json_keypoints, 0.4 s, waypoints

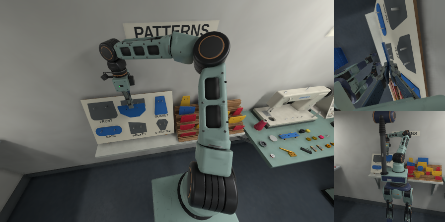R 470 243 334, -4 -1 -100, 100 -2 -4, 3. Base. Head -10 48. Camera -2 122 772, 66 -12 -74, -17 -98 0
{"arm": {"points": [474.7, 244.4, 453.6, 458.6, 243.1, 334.1, 482.0, 242.7, 333.2]}, "base": [0.0, 0.0, 0.000], "head": [-0.176, 0.837]}

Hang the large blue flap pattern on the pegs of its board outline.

{"arm": {"points": [496.3, 245.5, 443.6, 482.3, 245.1, 323.9, 503.8, 244.8, 323.4]}}
